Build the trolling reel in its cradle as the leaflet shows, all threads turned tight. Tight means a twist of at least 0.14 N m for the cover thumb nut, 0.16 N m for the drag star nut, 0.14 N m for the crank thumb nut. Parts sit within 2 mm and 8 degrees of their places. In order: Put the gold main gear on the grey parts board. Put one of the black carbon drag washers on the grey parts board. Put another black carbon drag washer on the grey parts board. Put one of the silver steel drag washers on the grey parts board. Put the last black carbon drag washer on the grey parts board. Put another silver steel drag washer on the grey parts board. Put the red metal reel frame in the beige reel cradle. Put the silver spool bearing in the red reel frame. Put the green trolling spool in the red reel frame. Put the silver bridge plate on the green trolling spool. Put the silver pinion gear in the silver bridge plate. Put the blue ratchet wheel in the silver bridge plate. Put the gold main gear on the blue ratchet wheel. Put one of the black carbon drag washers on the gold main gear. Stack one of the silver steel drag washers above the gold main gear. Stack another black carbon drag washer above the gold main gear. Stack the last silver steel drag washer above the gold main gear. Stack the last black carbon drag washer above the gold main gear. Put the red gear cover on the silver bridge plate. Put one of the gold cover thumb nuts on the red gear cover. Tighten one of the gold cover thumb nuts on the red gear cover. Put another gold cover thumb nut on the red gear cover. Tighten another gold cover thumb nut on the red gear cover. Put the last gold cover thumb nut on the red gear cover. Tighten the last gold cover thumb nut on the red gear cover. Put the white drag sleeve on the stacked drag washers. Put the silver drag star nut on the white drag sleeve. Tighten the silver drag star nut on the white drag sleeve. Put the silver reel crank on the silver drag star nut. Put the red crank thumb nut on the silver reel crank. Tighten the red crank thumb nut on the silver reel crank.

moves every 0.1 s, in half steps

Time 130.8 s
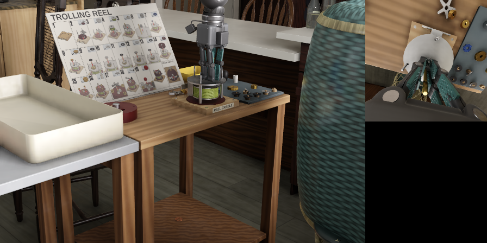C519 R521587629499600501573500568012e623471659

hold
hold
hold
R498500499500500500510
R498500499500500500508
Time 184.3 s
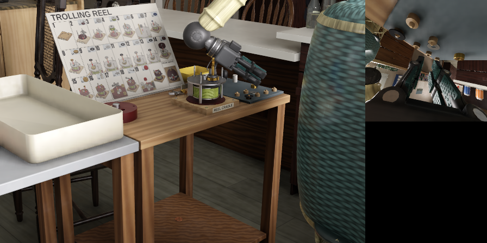C519 R560596659584553489512500599022e598481662

hold
hold
R497502500500508503510
R493508502502518504500
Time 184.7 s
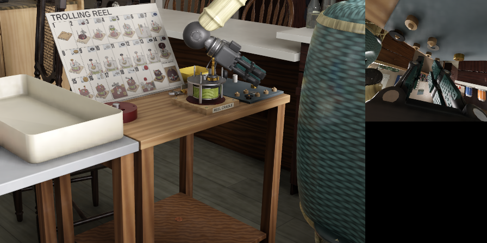C519 R560596659583554486516500599028e599481662

R492510504502520504500
R493510502501518506500
R494510501500512503500
R499514502
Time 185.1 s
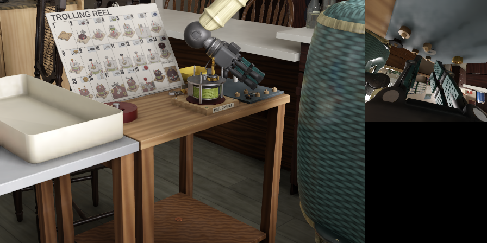C519 R559599660580556478527500596032e600483664

R498516499
R500516497
R501514498
R500514500
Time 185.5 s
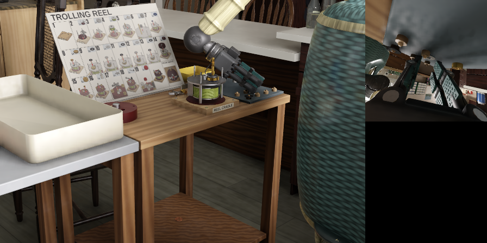C519 R559602660580556478527500596032e598485665

R500510500
Re505506506
R500506500
hold
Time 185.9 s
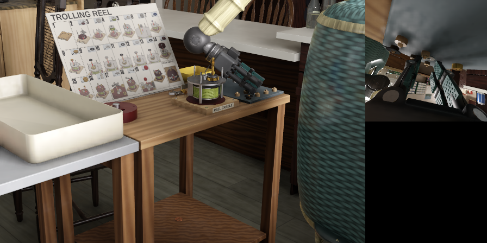C519 R558602660580555477527500596032e598486666

hold
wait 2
R500506500502500501493
hold
hold
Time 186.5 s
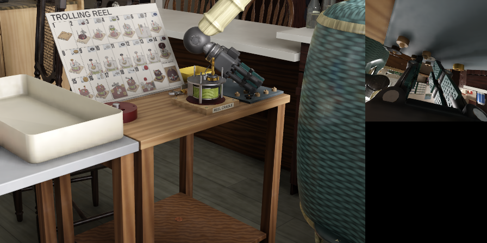C519 R558602660580555477527500596027e598486666

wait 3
R502504501
R502502501
R502500501
R500498500
R500494500
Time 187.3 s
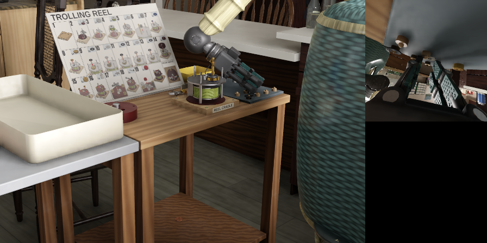C519 R559602660580556478527500596027e598485665

R500490500
R500490500
R498490499
R498492499
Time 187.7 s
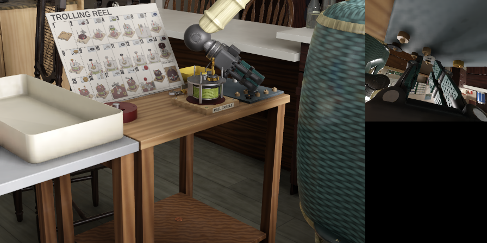C519 R559600660580556478527500596027e599484665

hold
hold
hold
R506492499
R511486498
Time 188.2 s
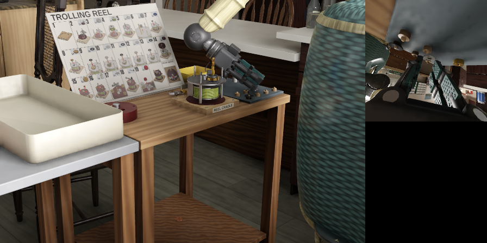C519 R559599660580556478527500596027e600483664

R521484496
R530488493
R533494493498500499500
R532498494e526496505
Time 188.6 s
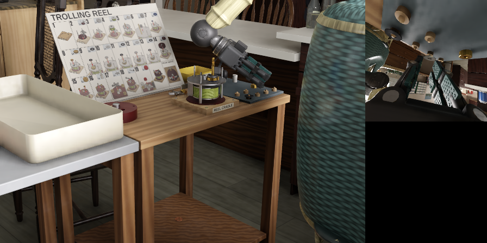C519 R565597659580556478527500596027e605481664

R524500495e521500506
R515502497e512500504
R507500498
hold
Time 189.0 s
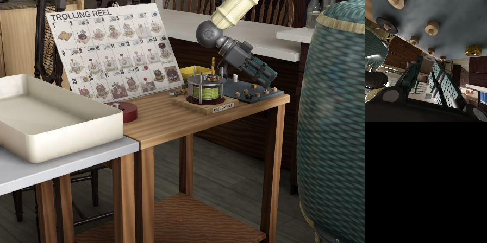C519 R568597658580555477527500596027e608480665

hold
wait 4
R501500498
R501502498500500503500
R501504498
